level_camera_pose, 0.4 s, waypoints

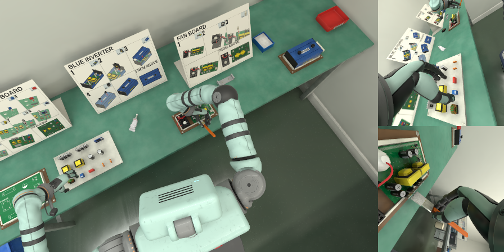R 66 1104 377, 27 75 -60, 93 -5 36, 7, tips 12 28 105, 19 46 106, 6 48 105. L -516 1026 89, 0 100 0, -43 0 -90, 49, tips 13 -8 105, 18 -70 106, 3 -70 106. Base. Camera 1177, -1 95 32, 100 1 0
R516776344527575440593495536007t500500500i500500500m500500500 L371756272500600500457500410049t500500500i500500500m500500500 B500500500

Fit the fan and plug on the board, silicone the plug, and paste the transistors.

R523776346527575440593495536000t504517494i498487495m499496499
